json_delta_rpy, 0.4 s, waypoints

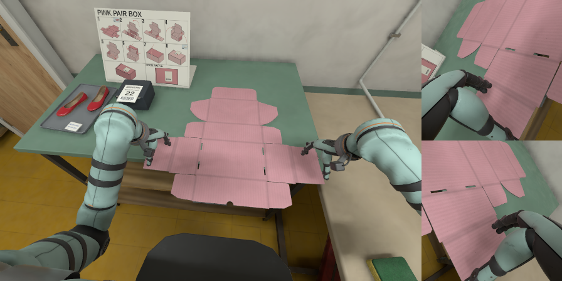R 402 -277 916, -19 -8 -98, 92 34 -21, 81, tips 13 -10 103, 18 89 104, 4 90 105. L 399 206 914, -19 6 -98, -92 33 20, 81, tips 13 10 103, 18 -89 104, 4 -90 105. Base. Head 6 50. Camera 107 6 1407, 58 6 -81, 10 -100 -1

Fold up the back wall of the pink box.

{"right": {"position": {"x": 40.6, "y": 5.7, "z": -6.3}, "rotation": {"roll": 19.0, "pitch": 8.3, "yaw": -6.0}, "thumb": {"thumb_x": -0.1, "thumb_y": 0.1, "thumb_z": 0.0}, "index": {"index_x": 0.1, "index_y": 0.3, "index_z": 0.3}, "middle": {"middle_x": -0.3, "middle_y": -0.3, "middle_z": 0.1}}, "left": {"position": {"x": -1.6, "y": -86.6, "z": -2.8}, "rotation": {"roll": 11.1, "pitch": -15.1, "yaw": -8.9}, "thumb": {"thumb_x": 0.0, "thumb_y": -0.2, "thumb_z": 0.1}, "index": {"index_x": 0.0, "index_y": 0.2, "index_z": 0.1}, "middle": {"middle_x": 0.0, "middle_y": -0.1, "middle_z": -0.1}}, "base": {"forward": 0.2, "left": 0.0, "turn_left": 0.0}}
